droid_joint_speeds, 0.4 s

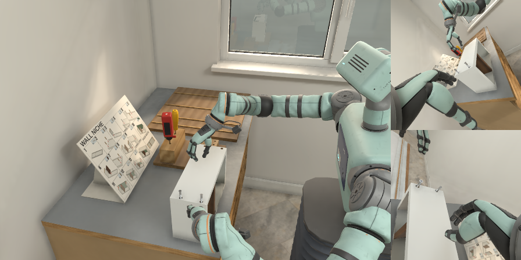R joints 80 30 -44 93 86 -100 60, 548 20 255, 5 -1 -100, 78 62 3, 19, tips 13 23 104, 20 56 105, 5 55 105. L joints 29 53 14 106 122 -105 4, 480 315 234, 15 -21 -97, -55 79 -26, 81, tips 12 10 103, 20 -89 104, 5 -90 106. Torso joints 242. Base. Camera 330 887 912, 22 -82 -52, -97 -25 -2

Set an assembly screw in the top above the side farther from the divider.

[-0.23, 0.43, 0.24, 0.07, 0.13, 0.02, -0.21, 0.76, 0.000, 0.000, 0.000, 0.000, 0.000, 0.000, 0.000, 0.000, 0.000, 0.01, 0.01, 0.00, 0.00, 0.01, 0.00, 0.01, 0.00, 0.000, 0.000, 0.000, 0.000, 0.000, 0.000, 0.000, 0.000, 0.000, -0.003, 0.000, 0.000, 0.000]
